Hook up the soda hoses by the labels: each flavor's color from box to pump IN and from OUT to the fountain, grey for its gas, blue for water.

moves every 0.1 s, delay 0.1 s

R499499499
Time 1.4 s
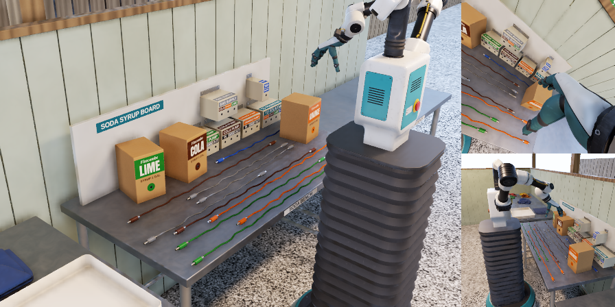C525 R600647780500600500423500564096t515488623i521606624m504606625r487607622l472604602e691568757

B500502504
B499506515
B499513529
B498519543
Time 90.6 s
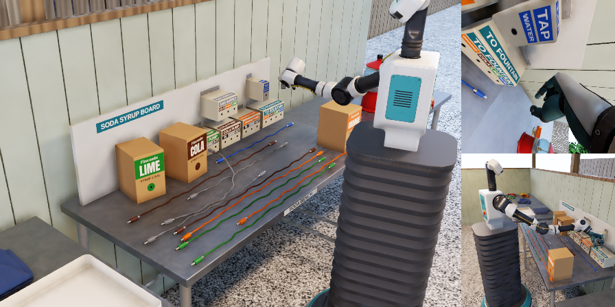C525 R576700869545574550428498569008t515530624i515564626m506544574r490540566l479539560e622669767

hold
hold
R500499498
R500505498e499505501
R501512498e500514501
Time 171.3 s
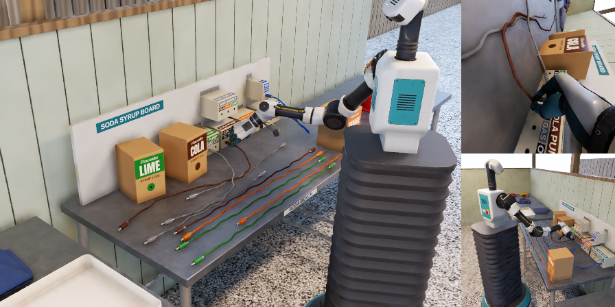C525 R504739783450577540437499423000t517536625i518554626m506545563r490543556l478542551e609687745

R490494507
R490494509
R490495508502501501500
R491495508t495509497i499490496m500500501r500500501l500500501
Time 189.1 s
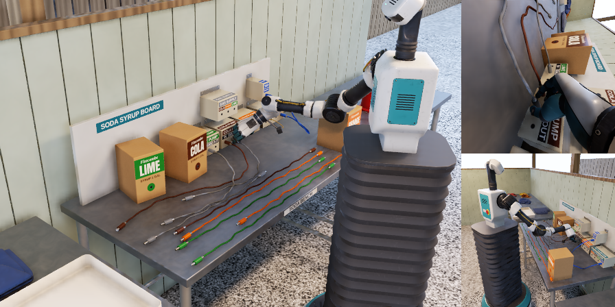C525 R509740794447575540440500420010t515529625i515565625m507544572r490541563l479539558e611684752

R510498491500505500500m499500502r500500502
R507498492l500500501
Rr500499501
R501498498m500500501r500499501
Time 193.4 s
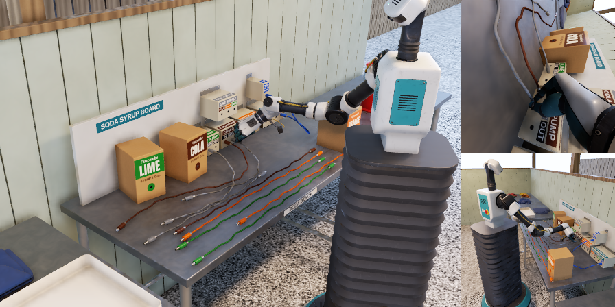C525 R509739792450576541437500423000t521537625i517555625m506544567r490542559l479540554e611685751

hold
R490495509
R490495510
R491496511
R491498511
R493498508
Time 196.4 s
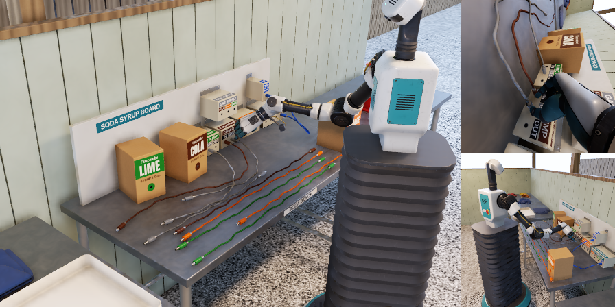C525 R511733791449574543436500423012t515528624i515566625m506544573r491540565l479539558e618687752

R526479487500509500500l500500501
R527484487500514500500r500500501l500500501
R526489490500517500500
R525494493500518500500
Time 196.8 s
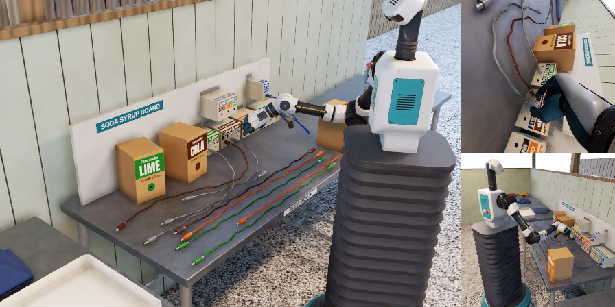C525 R524726787458575552423500436010t515529624i515565625m506543574r490540566l479539560e636691752

R524496494500519501500
R525497495500519501500
R525497497500519500500
R525498497500519500500
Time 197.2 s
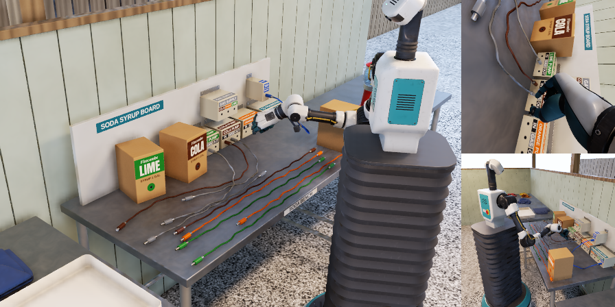C525 R535725785473574561408499460010t515529624i515565625m506543574r490540566l479539560e646694747

R525498497501519500500
R525498497501519500500
R524498497500519500500
R524499497500519500500
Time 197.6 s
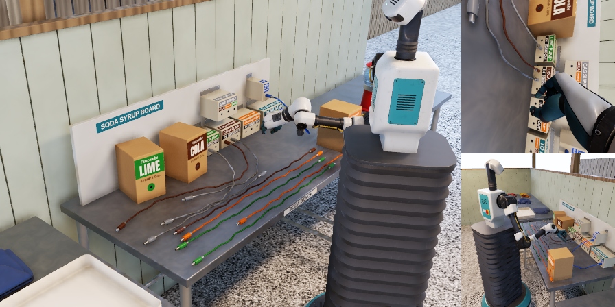C525 R547725784490574566401499487010t515529624i515565625m506543574r490540566l479539560e651697741

R525498498501519500500
R525498498501519500500
R524498498501519500500
R524499498500519500500
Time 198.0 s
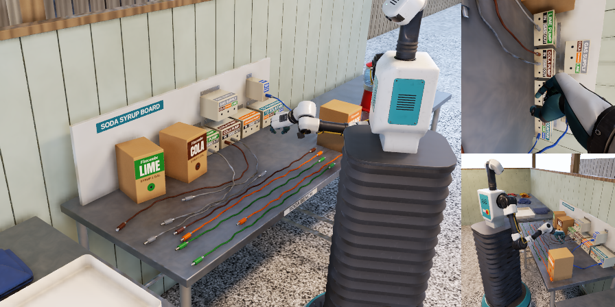C525 R558724784509574567401498515010t515529624i515565625m506543574r490540566l479539560e654699735

R525499498500519500500
R525498499500519500500
R525498499500519500500
R524498499501519500500
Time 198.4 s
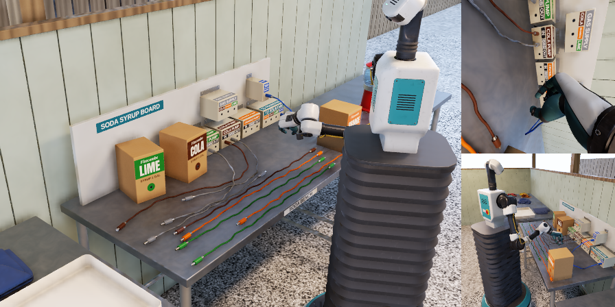C525 R570724784526575561409498542010t515529624i515565625m506543574r490540566l479539560e656701731

R524499498501518500500
R525499498500519500500
R523498499500518500500
R514498499500511499500
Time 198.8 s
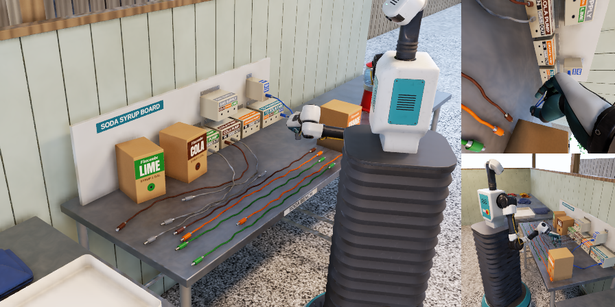C525 R581724783541575552424497565010t515529624i515565625m506543574r490540566l479539560e656701728

R504498499
hold
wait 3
R499500499
R498500500
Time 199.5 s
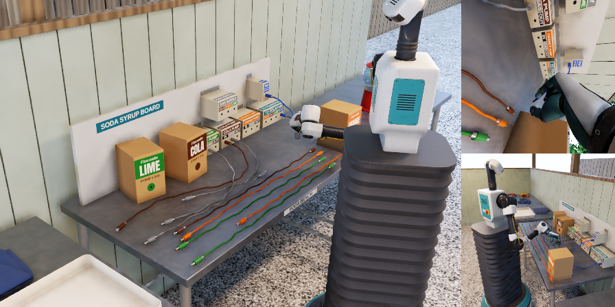C525 R582724783543574551426498567010t515529624i515565625m506543574r490540566l479539560e656701728

hold
hold
hold
B502503501
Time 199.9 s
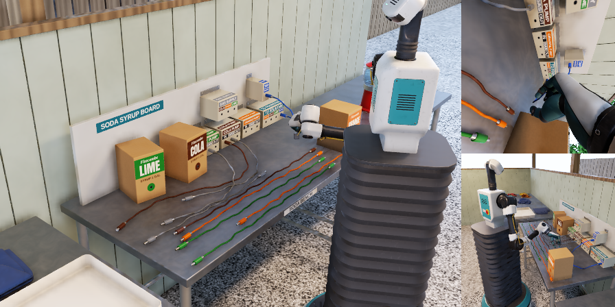C525 R582724783543574551426498567010t515529624i515565625m506543574r490540566l479539560e656701728

B507510502
B514520504
B521531506
B528541508
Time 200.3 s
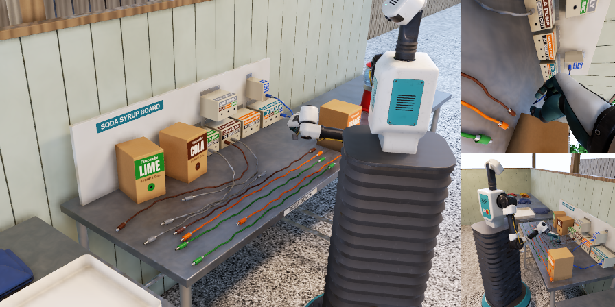C525 R577724778543575551425498566010t515529624i515565625m506543574r490540566l479539560e648702721

B532546509
B535550510
B535552510
B534551510
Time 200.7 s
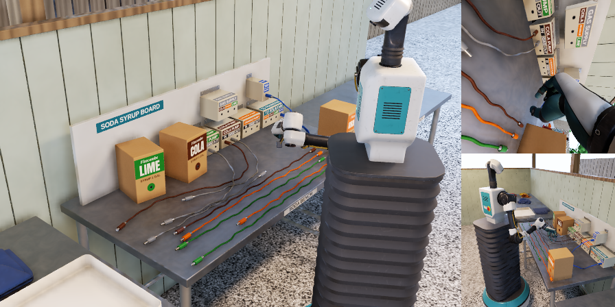C525 R555724757542574553423498564010t515529624i515565625m506543574r490540566l479539560e629702702

B532547509
B528541508
B523533506
B516523504
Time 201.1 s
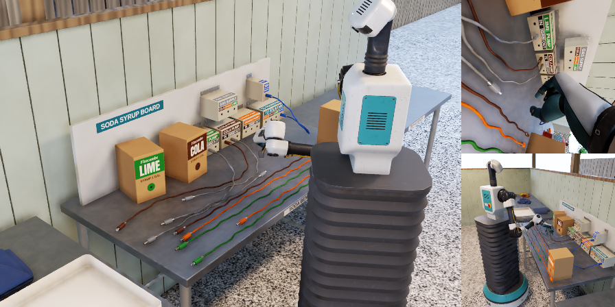C525 R537724737540574554422498562010t515529624i515565625m506543574r490540566l479539560e613701687

B508512502
hold
hold
hold
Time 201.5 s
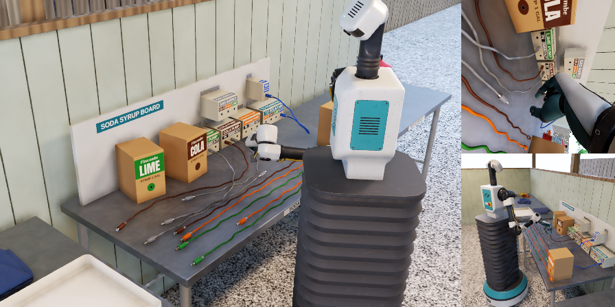C525 R533724733540574554421498562010t515529624i515565625m506543574r490540566l479539560e611701684

hold
hold
R498498496
hold
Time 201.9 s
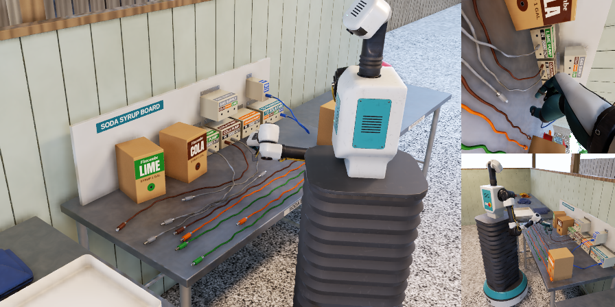C525 R533724733540574554421498561010t515529624i515565625m506543574r490540566l479539560e611701683

hold
hold
R500517499
R500533499
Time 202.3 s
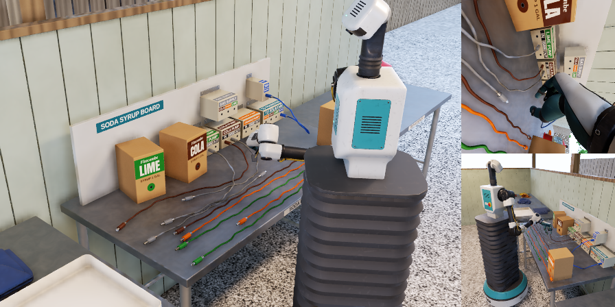C525 R533725733540574554421498561010t515529624i515565625m506543574r490540566l479539560e611702683

R500534499
R500525500
R500517500
R500512499
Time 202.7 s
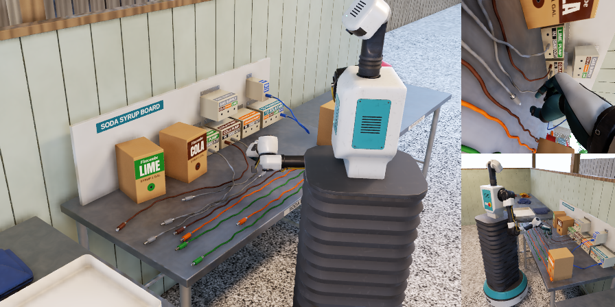C525 R533737733540574554421498562010t515529624i515565625m506543574r490540566l479539560e612702680

R499506499
R499501499
hold
hold
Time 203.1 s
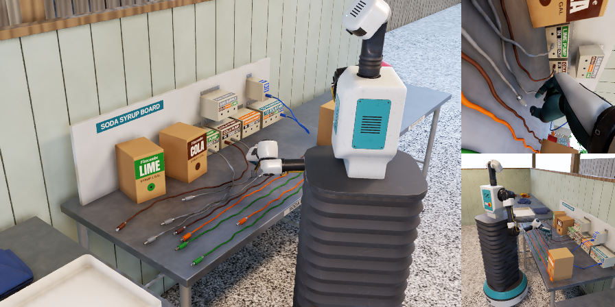C525 R533741733540574554421498562010t515529624i515565625m506543574r490540566l479539560e612703679

hold
R502506502500498500500t500499500
R504514504500497500500
R505516504500497500500
R503514502
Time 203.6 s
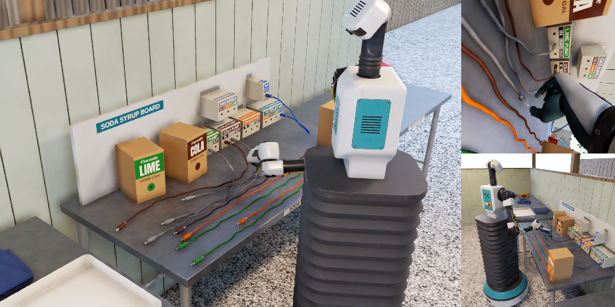C525 R534745735538574555420498559011t515528624i515565625m506543574r490540566l479539560e614702680

R501510501
R500507500
R499505499
R499505498
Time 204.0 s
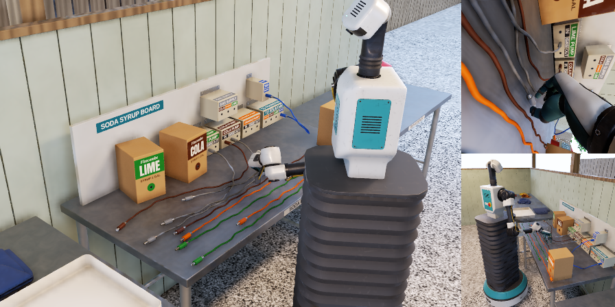C525 R535749735538574555419498559011t515528624i515565625m506543574r490540566l479539560e614702680

R498503497
R497500495
R496499494
R496499494
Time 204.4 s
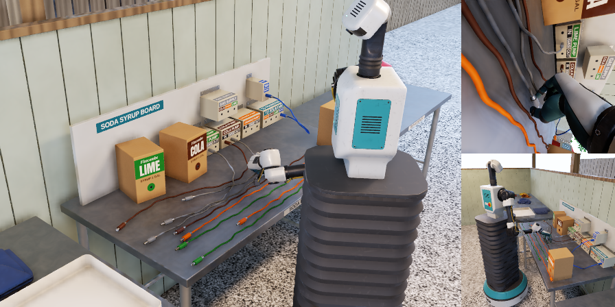C525 R534751734538574555419498559011t515528624i515565625m506543574r490540566l479539560e613703678

R497500496
R499501498
hold
R500501500
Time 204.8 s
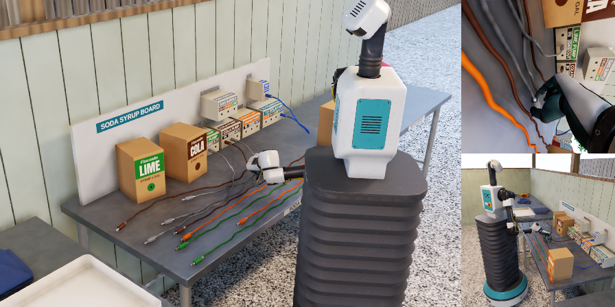C525 R533751733538574555419498559011t513528624i515565625m506543574r490540566l479539560e612703677

Rt502500500i500501500
hold
Rt502506500i500495500
Rt502505500i500496500
Ri500495500
Rt502505500i501494500
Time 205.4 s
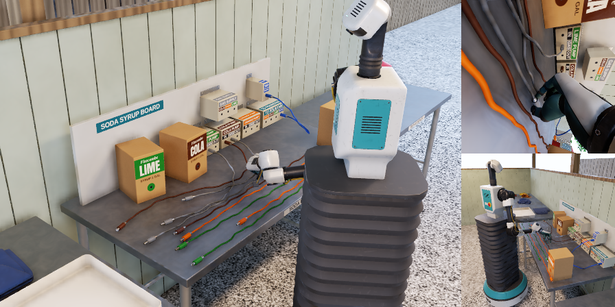C525 R533751733538574555419498559007t514531624i515563626m506543574r490540566l479539560e612703677

Ri501494500
Rt501505500i501493500
Rt501506498i501491497
Rt503517494i504481492m500500498r500500497l500501498
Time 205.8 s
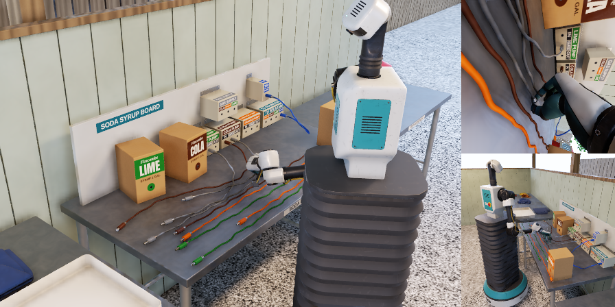C525 R533751733538574556419497558004t514533625i515560627m506543574r490540566l479539560e612703677

Rt504527488i506472486m500500497l501500497
Rt504529487i506470485r500500497l501500497
Rm500500497r500500497l501501497
Rm500500497r500500497l501500498
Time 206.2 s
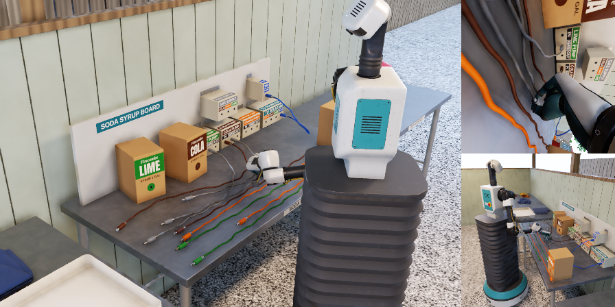C525 R533751733538574556419497559001t514535624i516559626m506544571r490540563l479539556e612703677

Rm500500497r500500497l500500498
Rm500500497r500500497l500500498
hold
R500499499m500500497r500501497l500501498
R498487500500496499500
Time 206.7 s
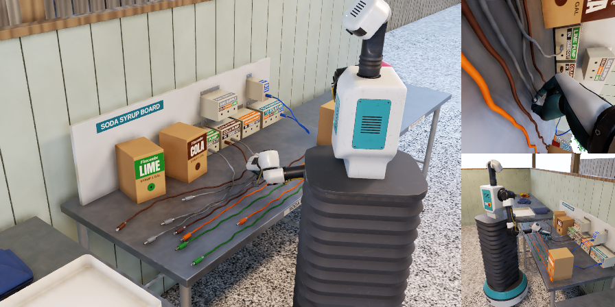C525 R533751733538574555419497559002t514535624i516559626m507544567r491540559l479540553e612703677

R496474502500492498500m500500497l500501498
R494473503500488498500t503521492i504477491m500500497r499501499
R494480503500484497500t502513496i503485495r499501499
R493484504501481496500t502512496m500501498l500501499
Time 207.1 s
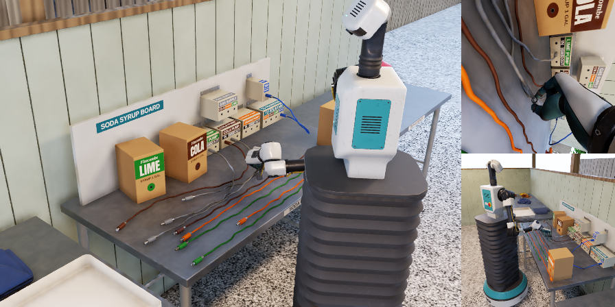C525 R531742735530573561410500544002t514535624i518559626m507544563r490541557l478541551e617701683

R492485505501481497500r500501499
R491486505500481497500m500501500r500502499
R491487505500482497500
R491488506501482496500
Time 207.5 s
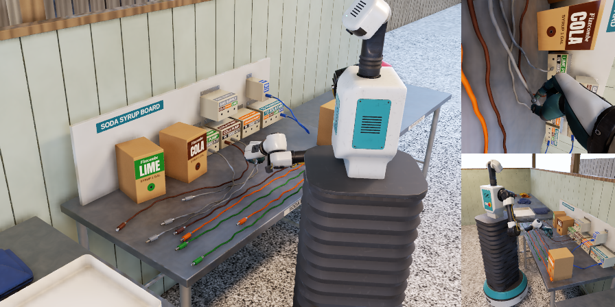C525 R527737738515572568402505517003t514534624i517559626m507545562r490543556l478542551e622695693

R491488506501481496500
R490487506500481497500
R491488506500481497500
R490488506500481497500
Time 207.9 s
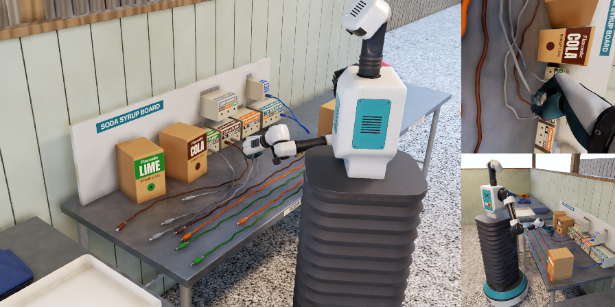C525 R523732741499570571401510489003t515534624i517559626m507545563r490543556l478542551e625685707

R491489506500483497500
R494492503500490498500
R497496500500496499500
hold
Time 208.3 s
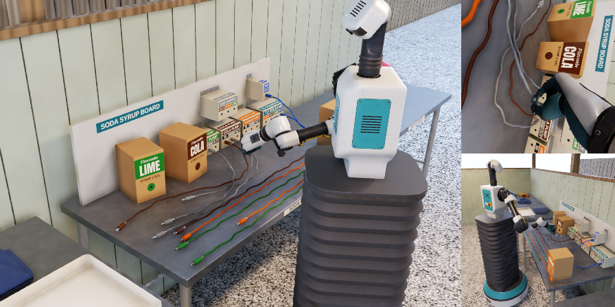C525 R520729743490571570404513474003t515534624i517559626m507545563r490543556l478542551e625675717

hold
Rt503513496i501485495
B498498500
B496494500
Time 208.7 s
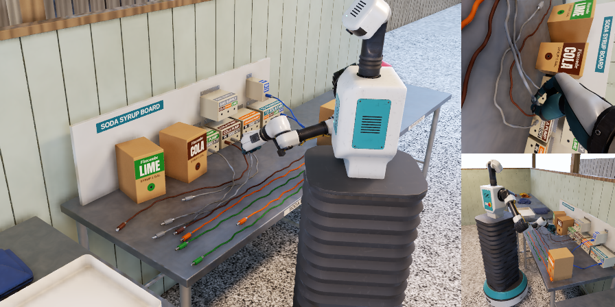C525 R520729742490571570404513473003t516534624i516559626m507545563r490543556l478542551e625675718

R500499500 B493489500
B490485500
B486481500
Rt499514496 B484478500
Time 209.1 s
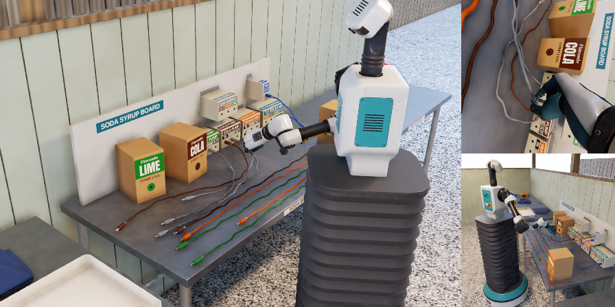C525 R524729749490571570404513473003t517534624i516559626m507545563r490543556l478542551e630675724

B482474500
B480472500
B478470500
B478468500
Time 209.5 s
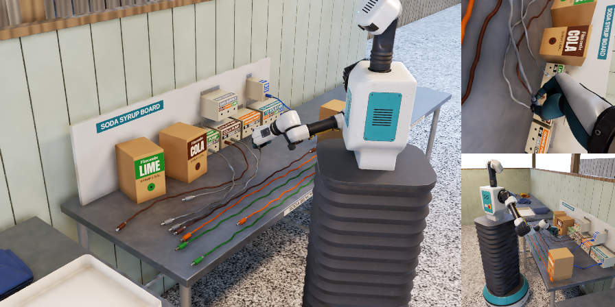C525 R534729760490571570404513473003t516534624i516559626m507545563r490543556l478542551e639675735

B477466500
B476466500
B476466500
B476467500
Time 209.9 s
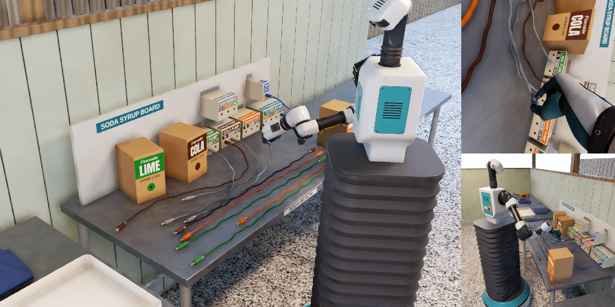C525 R544729772490571570404513473003t516534624i516559626m507545563r490543556l478542551e648675745

B477468500
B478470500
B480472500
B482474500
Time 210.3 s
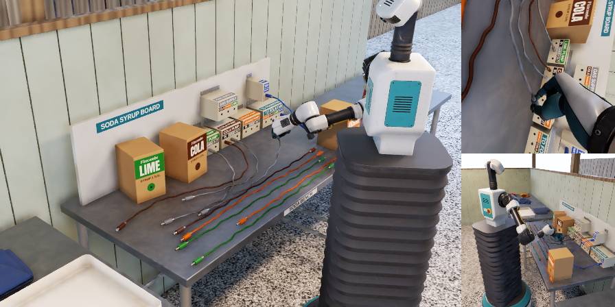C525 R557729786490571570404512473003t516534624i516559626m507545563r490543556l478542551e661675761

Rt499513495 B485477500
B487481500
B490486500
B493490500
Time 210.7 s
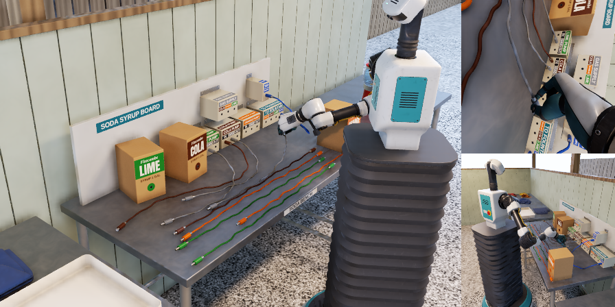C525 R563729794490571570404513473003t515534624i516559626m507545563r490543556l478542551e668675769

B496494500
hold
hold
R492501506500492498500
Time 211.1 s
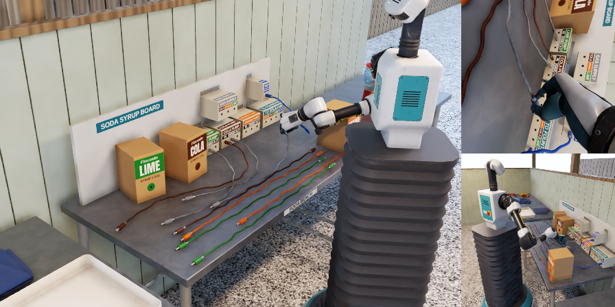C525 R564729795490571570404513473003t515534624i516559626m507545563r490543556l478542551e669675770

R485503514501484497500
R482504519501481496500t500515496i503483494
R482504519500481496500
R483503518500480497500t500518494i503480492
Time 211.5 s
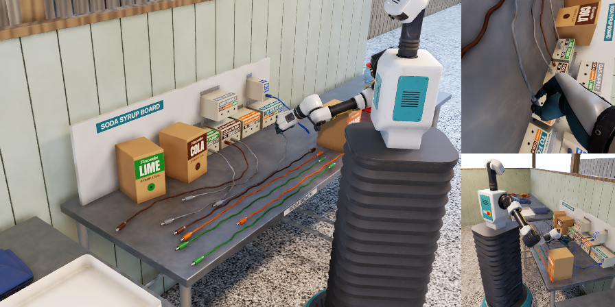C525 R557731802476571566415518451003t514534624i516559626m507545563r490543556l478542551e664669777

R483502517500481497500t501521492i504477490
R483503516501482497500t502523491i505475489
R483504516501482497500t503527488i506471486
R481508518500486497500t503528488i505470485
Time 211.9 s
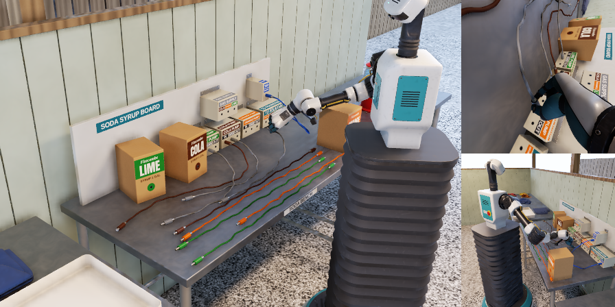C525 R550733809464572560430521432003t514534624i516559626m507545563r490543556l478542551e658667780

R476512520500492498500
R475513517500496499500
R479509513
R484505510
